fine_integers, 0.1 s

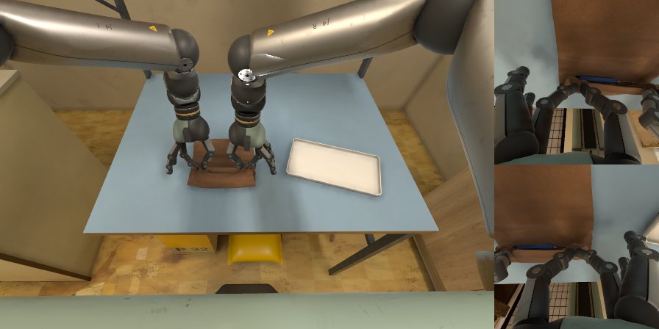R 492 0 51, -17 3 -98, -1 -100 -3, 0, tips 0 -12 145, 23 78 145, 0 4 146, -23 78 145. L 495 135 49, -35 -4 -94, 1 -100 4, 0, tips 0 13 146, 23 -78 145, 0 -4 147, -23 -77 145. Base. Camera 128 0 572, 57 -1 -82, -1 -100 0
49204,6,5108,-30961,162,2666,0,0,-1206,14517,2303,7793,14478,0,413,14635,-2303,7765,14491,49476,13532,4857,30565,73,-5472,0,0,1344,14587,2303,-7781,14502,0,-385,14670,-2303,-7724,14498,0,0,0

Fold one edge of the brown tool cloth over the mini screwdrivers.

49183,3,5153,-30961,171,2643,40,0,1666,12868,2303,7805,14479,0,-3250,11839,-2303,7832,14474,49463,13539,4896,30574,80,-5437,34,0,-273,13862,2303,-7790,14494,0,1559,13628,-2303,-7732,14490,-1,-6,-2
